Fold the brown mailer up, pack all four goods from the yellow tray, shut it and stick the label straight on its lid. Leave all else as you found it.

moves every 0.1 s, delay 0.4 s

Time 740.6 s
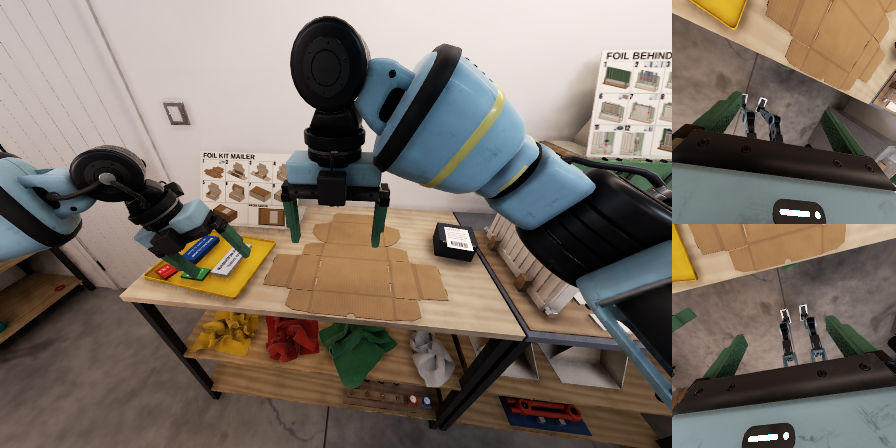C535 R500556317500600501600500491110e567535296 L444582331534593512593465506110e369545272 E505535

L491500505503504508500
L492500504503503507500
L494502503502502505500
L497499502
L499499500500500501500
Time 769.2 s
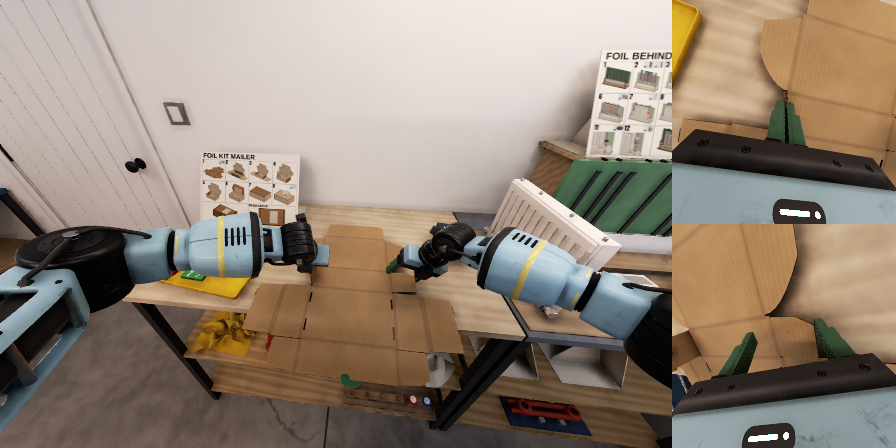C535 R551628366473590534595531493080e608567282 L485621371506583555599501489002e414558305 E505535

R483497502497500491500
R484498502498500491500
R489499501
R496500501500500498500
R500500501
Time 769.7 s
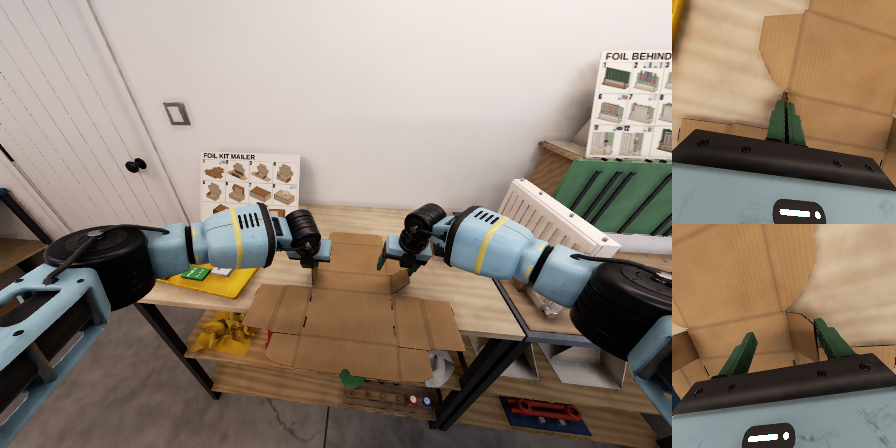C535 R544625367489597522598514489080e594562290 L485625373505590543599501488002e421559307 E505535

hold
hold
hold
hold
R500500501
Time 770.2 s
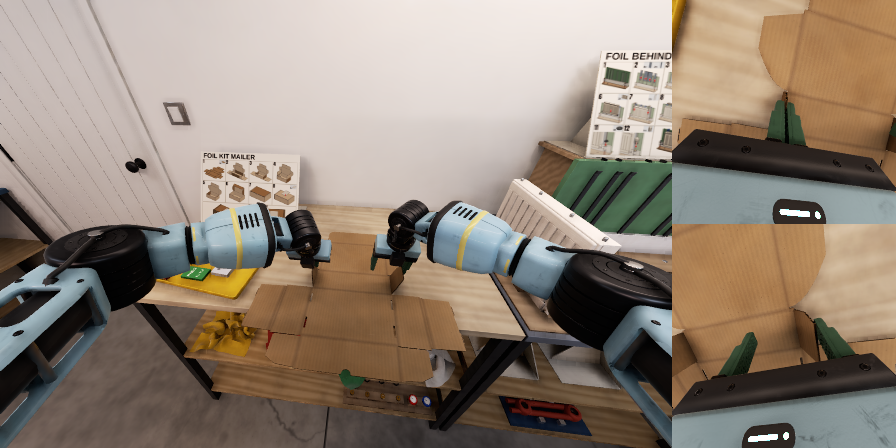C535 R540625368496598521599506489080e587560293 L485625373504590543599501489002e421559306 E505535

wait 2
R492504499499500496500 L501505500498500500508
R484508499499500493500
R479508500 L500505499499500499500
R479506502
R480508502
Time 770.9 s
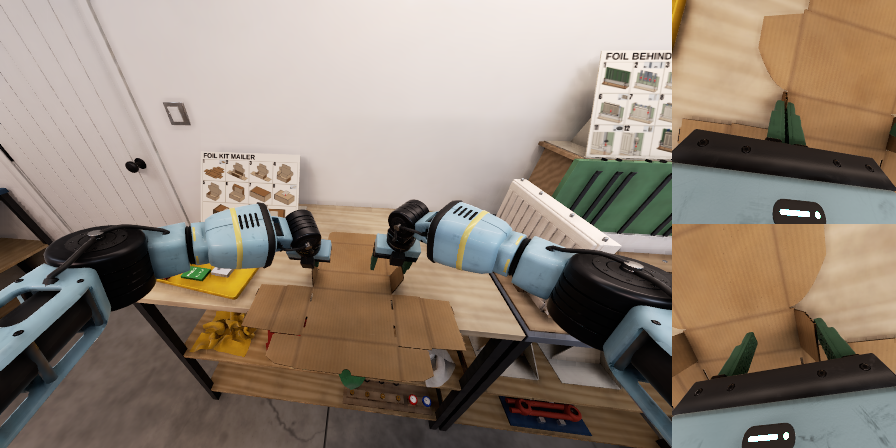C535 R540625368497598521599506489080e587560293 L485625373504590543599501489002e421559306 E505535

R481511502 L500503500
R485515502
R489517502
R494516501
R497514501500500500500
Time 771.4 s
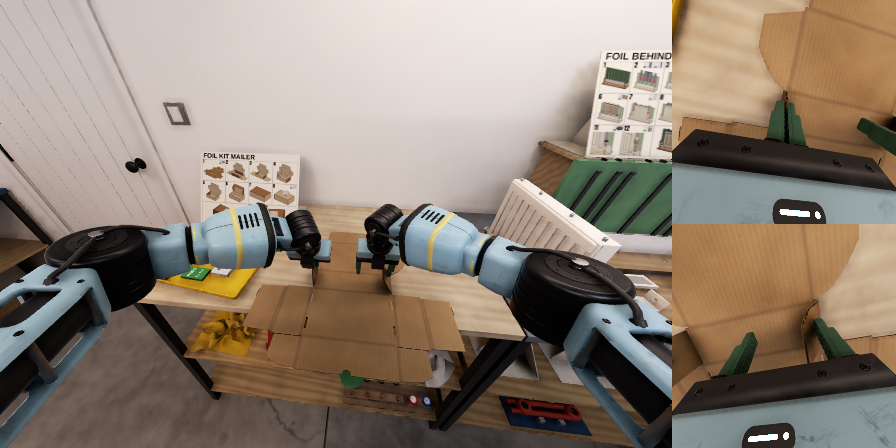C535 R529629368502598521599500489080e575562296 L486625373505590543599500489002e421559306 E505535

R499509500
R500505500 L500503500499500500514
R503496500 L500503500499500500507
R506486499 L500503501498500500500
R508476498501500501500 L500505503491500501500
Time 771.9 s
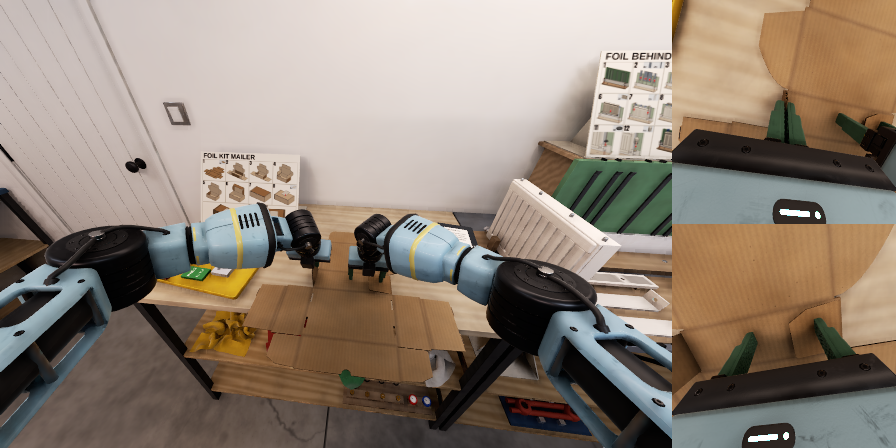C535 R525635369503598521599499489080e568566296 L486625373505590543599500489002e421559307 E505535

R508475496502500500500 L501509506484500502500
R507476492502500500511 L502511506482500502497
R503477481504500500500 L501506503489500501500
R498481469506500500530 L499503500497500501497
R491494458507500499500
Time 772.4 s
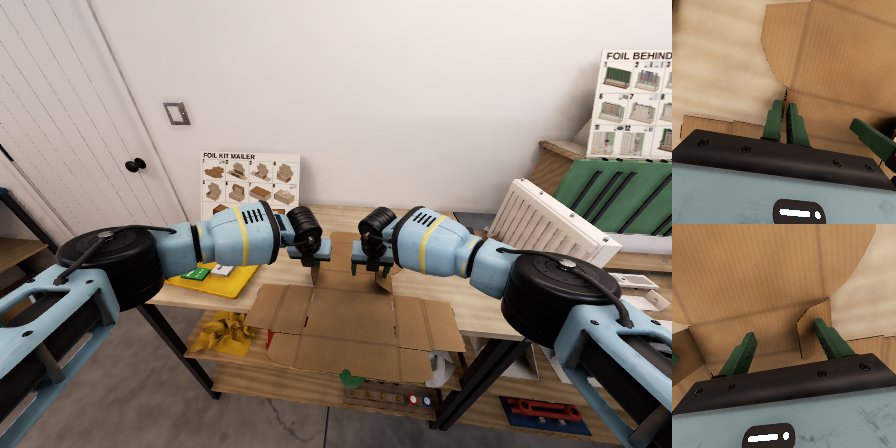C535 R528628368503598522599500489080e572562296 L485627374504594533599500489009e424559307 E505535

R487510456506500499500
R488528466 L499503500500500500508
R493538479501500500500
R497536489500500500500
R498528495
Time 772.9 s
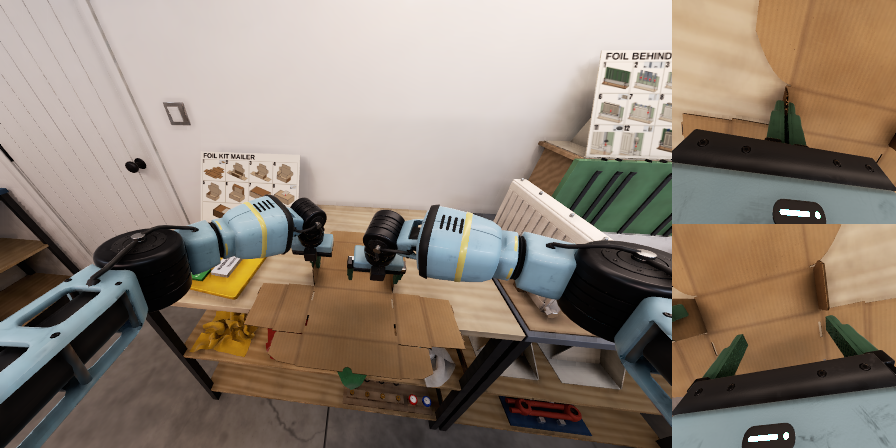C535 R526621353504595532599500489110e588556293 L486629375503598521599500489002e433561308 E505535

R499523498
R499517499
R500517499
hold
hold
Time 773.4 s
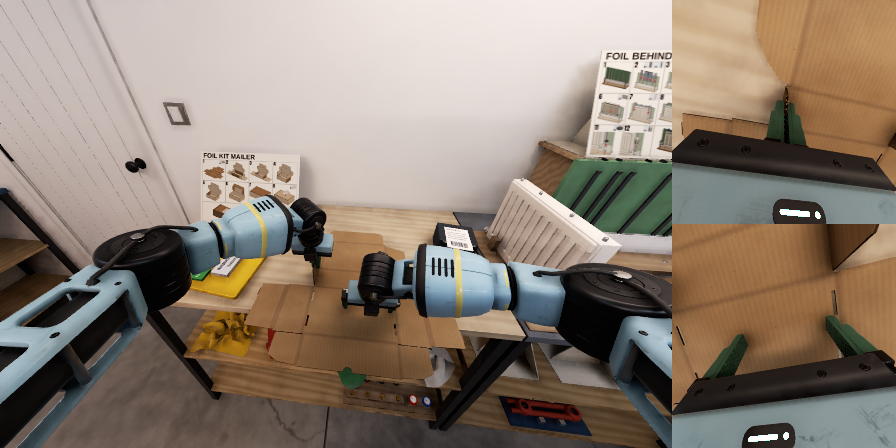C535 R524636344504594534599499489110e589564292 L486629375503598521599500489003e433561308 E505535

L499497497503500500500
L498491492508500500500
L497488485511500499500
L497488480512501499500
R500517500 L497491476511501499500
L498494473510501499500
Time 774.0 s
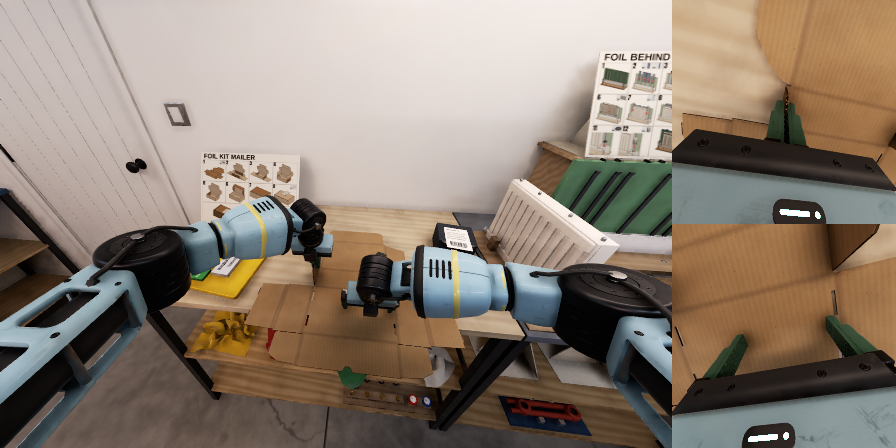C535 R523637345505594535599499489110e588564293 L486628375503597523599500489003e431561308 E505535

L498500471508501499500e478495494
L498506471505501499500
L498514472499501500500
L498520473494501501500
L498521479490501501500
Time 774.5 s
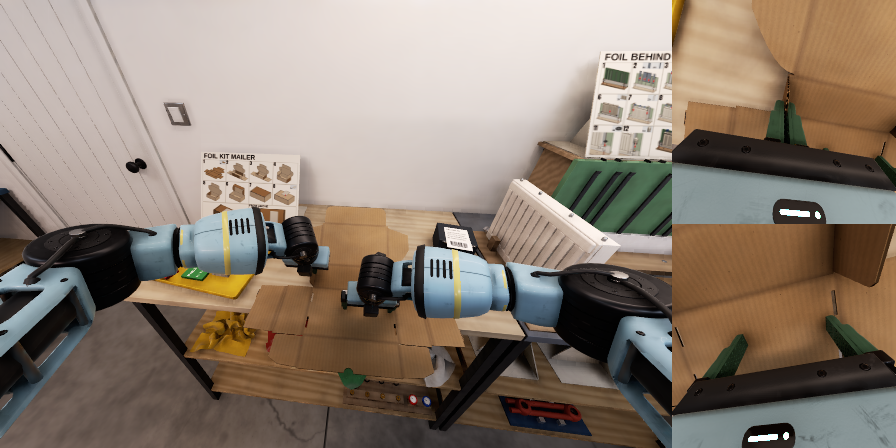C535 R523637344505594535600499490110e588564293 L484624365505589545599501489003e415557306 E505535

L499519486488501501500
L500518493
L500518497496500500500
L500518500
L501518502
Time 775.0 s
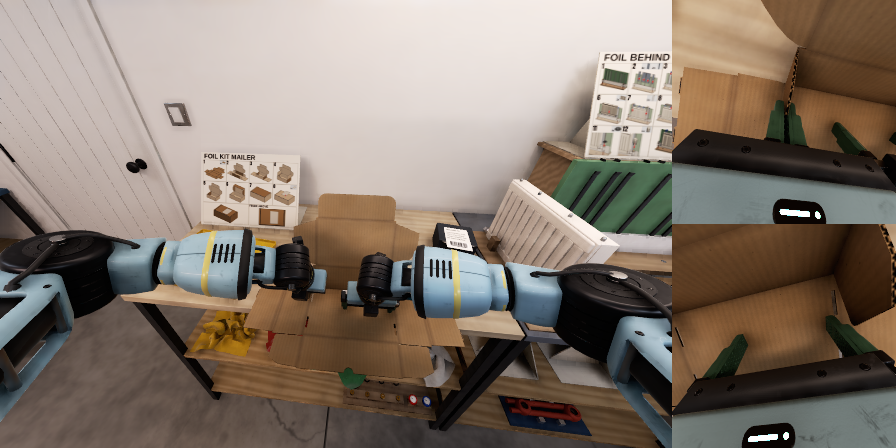C535 R523637345505594535600499490110e588565293 L483629352505590544599500488003e410559304 E505535

L501517503
L500517504
L501512503
hold
hold
